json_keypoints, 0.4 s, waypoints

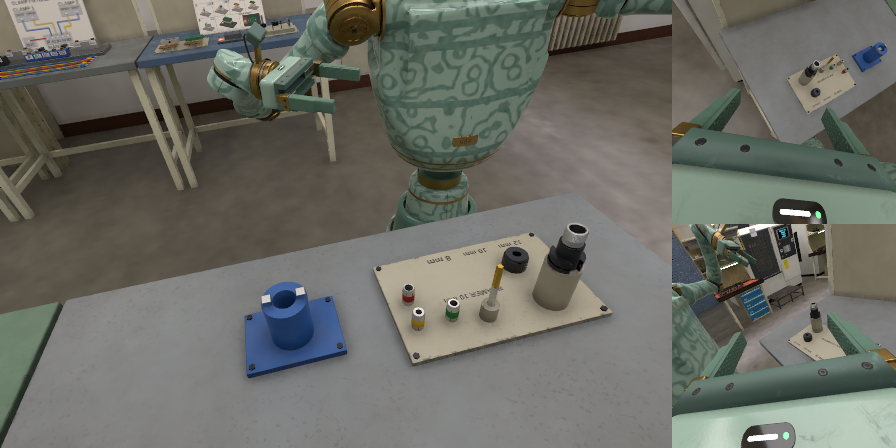R 316 -293 1142, 45 89 -7, 89 -46 -7, 110. L 436 225 1224, 56 -38 -73, -55 -84 2, 110. Base. Camera 943 -342 1363, -78 2 -62, 9 99 -9
{"right": {"points": [261.3, -399.7, 1150.0, 257.9, -263.4, 1146.3, 373.2, -322.7, 1136.9]}, "left": {"points": [368.6, 270.5, 1311.5, 400.9, 170.2, 1224.8, 471.9, 279.1, 1222.7]}, "base": [0.0, 0.0, 0.000]}

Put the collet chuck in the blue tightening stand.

{"right": {"points": [333.7, -388.6, 1207.6, 342.3, -253.3, 1223.8, 451.6, -320.1, 1201.5]}, "left": {"points": [368.9, 270.4, 1311.6, 401.2, 170.1, 1224.8, 472.2, 279.0, 1222.8]}, "base": [0.1, 0.0, 0.000]}
